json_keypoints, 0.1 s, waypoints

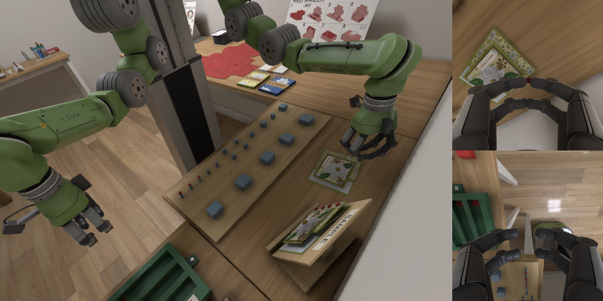R 299 -516 910, 0 4 -100, -100 -1 0, 22, tips 18 -19 131, 18 19 130, -18 19 131, -18 -19 130. L 643 73 846, 6 -4 -100, 61 79 0, 4, tips 19 11 131, 18 -9 131, -18 -6 129, -18 6 129. Base. Camera 731 -429 1312, -60 43 -67, 70 69 -18
{"right": {"points": [299.4, -519.7, 1030.1, 320.5, -515.4, 910.2, 278.3, -515.6, 910.2], "thumb": [18.4, -19.3, 130.7], "index": [18.4, 19.0, 130.4], "middle": [-18.4, 19.4, 130.9], "ring": [-18.4, -18.9, 130.2]}, "left": {"points": [636.3, 78.3, 965.8, 650.7, 82.8, 846.1, 636.0, 63.8, 846.0], "thumb": [18.6, 10.6, 130.9], "index": [18.4, -9.5, 131.2], "middle": [-18.4, -6.1, 129.3], "ring": [-18.4, 6.2, 129.3]}, "base": [0.0, 0.0, 0.000]}

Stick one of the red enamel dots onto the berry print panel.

{"right": {"points": [299.4, -519.1, 1030.1, 320.8, -514.9, 910.3, 279.0, -515.2, 910.1], "thumb": [18.4, -20.0, 130.9], "index": [18.4, 19.1, 130.4], "middle": [-18.4, 19.4, 130.1], "ring": [-18.4, -18.9, 130.1]}, "left": {"points": [636.2, 78.2, 940.8, 649.6, 81.4, 821.1, 637.1, 65.2, 821.0], "thumb": [18.5, 7.4, 128.3], "index": [18.4, -2.2, 127.0], "middle": [-18.4, -2.5, 127.6], "ring": [-18.4, 2.5, 127.6]}, "base": [-0.3, -0.5, 0.000]}
